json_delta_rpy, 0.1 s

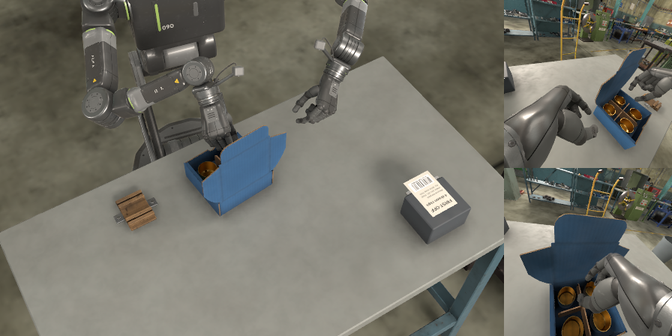R 554 17 172, 16 35 -92, 95 -30 6, 17, tips 15 24 124, 15 69 125, 6 44 74, -10 40 66, -22 39 60. L 522 213 180, -13 -73 -67, -99 13 6, 13, tips 15 -26 124, 16 -64 125, 6 -44 74, -10 -40 66, -21 -39 59. Base. Camera 1638 -290 1634, -55 18 -81, 33 95 -1

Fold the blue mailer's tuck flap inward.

{"right": {"position": {"x": -1.0, "y": -7.9, "z": 22.4}, "rotation": {"roll": -0.2, "pitch": -0.2, "yaw": 3.6}, "grip": 0.15, "thumb": {"thumb_x": 0.0, "thumb_y": 3.7, "thumb_z": 0.0}}, "left": {"position": {"x": 6.7, "y": -3.1, "z": 4.3}, "rotation": {"roll": -1.9, "pitch": 2.5, "yaw": 2.5}, "grip": 0.14, "thumb": {"thumb_x": 0.1, "thumb_y": 1.8, "thumb_z": 1.3}, "index": {"index_x": 0.0, "index_y": -2.0, "index_z": 0.9}, "middle": {"middle_x": -0.2, "middle_y": 0.1, "middle_z": 1.7}, "little": {"little_x": 0.3, "little_y": 1.0, "little_z": 0.0}}}
